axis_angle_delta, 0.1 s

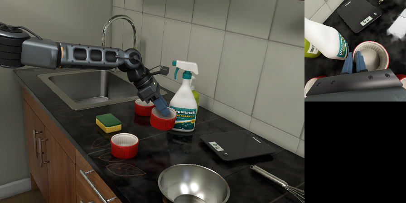R 474 -747 951, 24 -59 -77, -95 -29 -7, 12. Camera -457 -1036 1370, 87 32 -37, 37 -92 8

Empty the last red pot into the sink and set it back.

position: -1.3 -2.4 -2.9; rotation: -0.96 0.26 -0.08 6.4; gripper: 0.0
